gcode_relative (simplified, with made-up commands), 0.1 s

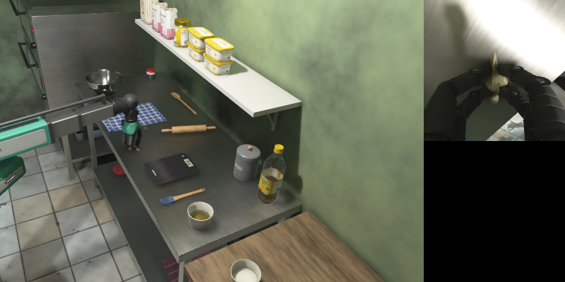R 424 606 15, 0 0 -100, -14 -99 0, 5, tips 19 -10 146, 18 11 147, -18 11 147, -18 -11 146. Camera 1059 -688 1039, -15 81 -56, 97 24 9

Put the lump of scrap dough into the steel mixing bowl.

G91 G1 X-0.7 Y0.8 Z0.6 A-0.6 B-3.0 C0.0 S0.5
